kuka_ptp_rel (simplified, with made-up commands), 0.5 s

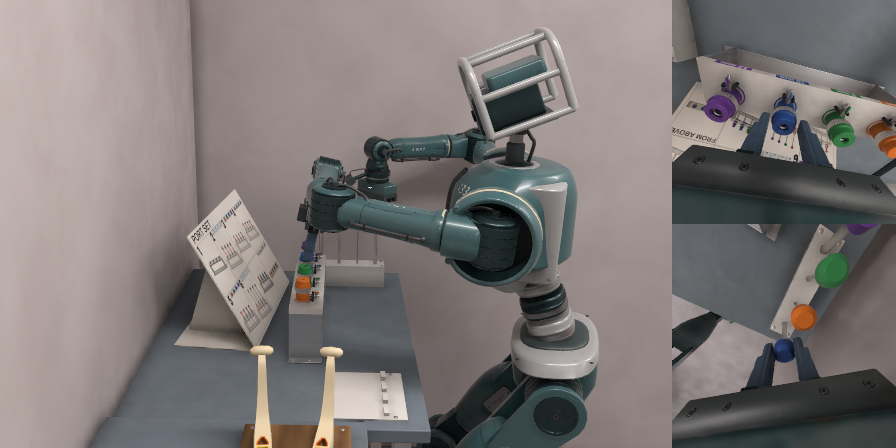R joints 108 75 -104 114 -84 91 -17, 393 -352 935, -1 0 -100, 82 -57 -1, 27. L joints 95 -1 -91 74 -97 90 -89, 497 -73 934, 20 5 -98, -27 96 -1, 40. Torso joints 335. Base. Camera -24 1522 1525, 26 -92 -29, -96 -28 2

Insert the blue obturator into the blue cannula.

R: PTP_REL {A1 0.53, A2 -0.13, A3 0.49, A4 -0.11, A5 0.53, A6 0.87, A7 0.07}
R: GRIP(16.2)
L: PTP_REL {A1 3.85, A2 7.41, A3 4.44, A4 11.17, A5 5.86, A6 5.50, A7 3.17}
L: GRIP(44.9)
